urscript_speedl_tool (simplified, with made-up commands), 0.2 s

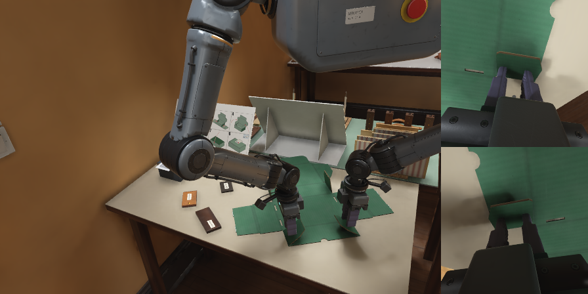R 334 746 797, -7 100 -1, -8 0 100, 25. L 143 746 782, 7 100 0, 7 0 -100, 25. Base. Camera 1565, -5 48 88, 99 11 0

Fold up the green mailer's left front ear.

right: speedl(in_tool([-0.131, 0.001, -0.096, -0.02, -0.03, 0.00]), a=5)
right: rq_move(180)
left: speedl(in_tool([-0.132, -0.006, -0.097, -0.01, -0.02, 0.00]), a=5)
left: rq_move(187)
set_base([0.000, 0.000, 0.00])
